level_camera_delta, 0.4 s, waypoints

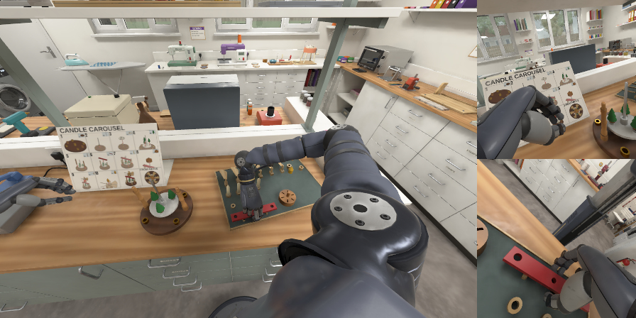R 64 607 339, 0 100 0, 28 0 -96, 39, tips 15 19 125, 23 73 126, 6 73 125, -10 40 66, -22 40 59. L -534 426 292, 53 78 34, 0 40 -92, 5, tips 15 -37 125, 21 -57 126, 4 -57 126, -12 -57 122, -28 -60 109. Base. Head -41 43. Camera 637, 0 68 73, 100 0 0

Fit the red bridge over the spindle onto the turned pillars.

R500501500500500500474t500508500i500490500m500492500r500500499l500500499 L500500500500500500501t500501501i500500500m500500500r500500500l500501500 B500500500 E500500
